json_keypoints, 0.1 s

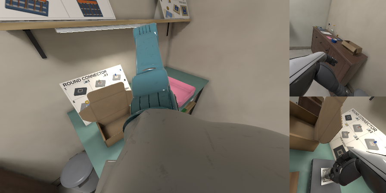R 183 -678 81, 0 0 -100, 100 -1 0, 18, tips 16 30 124, 24 63 125, 6 63 126. L 415 194 145, 38 -77 -52, -86 -50 11, 96, tips 15 12 123, 21 -106 124, 4 -106 125. Base. Head -86 39. Camera 86 -84 563, 6 -77 -63, -100 -8 0
{"right": {"points": [182.1, -678.0, 201.4, 163.5, -677.8, 81.3, 201.8, -678.3, 81.5], "thumb": [15.8, 29.8, 124.0], "index": [24.2, 63.2, 124.8], "middle": [6.3, 62.9, 125.6]}, "left": {"points": [370.2, 286.2, 208.0, 365.3, 165.5, 151.8, 465.1, 223.2, 138.9], "thumb": [15.1, 11.9, 123.1], "index": [21.2, -105.6, 124.3], "middle": [4.1, -106.1, 125.3]}, "base": [0.0, 0.0, 0.000], "head": [-1.493, 0.687]}

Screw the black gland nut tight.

{"right": {"points": [181.9, -678.0, 199.9, 170.2, -677.9, 79.8, 194.3, -678.3, 79.9], "thumb": [15.8, 34.7, 123.1], "index": [23.7, 60.7, 124.3], "middle": [6.3, 59.9, 124.5]}, "left": {"points": [370.3, 285.7, 208.1, 365.4, 165.0, 151.8, 465.2, 222.6, 139.0]}, "base": [-0.1, 0.0, 0.000]}
